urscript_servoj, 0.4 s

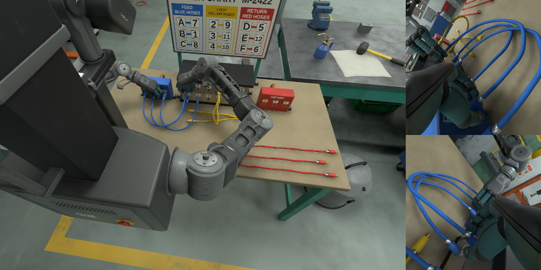R joints 66 33 -63 83 91 -66 -61, 611 -74 936, 27 5 -96, -9 100 2, 29, tips 15 25 124, 24 69 125, 7 69 125, -10 40 66. L joints 65 39 -71 82 98 -57 -72, 613 118 878, 31 -5 -95, 12 99 -1, 30, tips 16 -24 124, 24 -69 125, 6 -69 125, -10 -40 67. Torso joints 306. Base. Camera -167 -276 1652, 57 9 -82, 14 -99 0
servoj([1.1510, 0.5786, -1.0970, 1.4458, 1.5918, -1.1438, -1.0595]) # right
rq_move(179) # right
set_thumb([0.015, 0.025, 0.124]) # right
set_index([0.024, 0.069, 0.125]) # right
set_middle([0.007, 0.069, 0.125]) # right
set_ring([-0.010, 0.040, 0.066]) # right
servoj([1.1409, 0.6862, -1.2391, 1.4325, 1.7078, -0.9970, -1.2501]) # left
rq_move(176) # left
set_thumb([0.016, -0.024, 0.124]) # left
set_index([0.024, -0.069, 0.125]) # left
set_middle([0.006, -0.069, 0.125]) # left
set_ring([-0.010, -0.040, 0.067]) # left
set_torso([0.306])
set_base([0.000, 0.000, 0.0000])

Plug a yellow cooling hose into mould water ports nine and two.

servoj([1.1642, 0.6459, -1.0882, 1.5800, 1.5554, -1.1343, -0.8722]) # right
rq_move(180) # right
servoj([1.1935, 0.8245, -1.2873, 1.7074, 1.5560, -0.9007, -0.8131]) # left
rq_move(180) # left
set_thumb([0.015, -0.025, 0.124]) # left
set_base([0.000, 0.000, -0.0001])
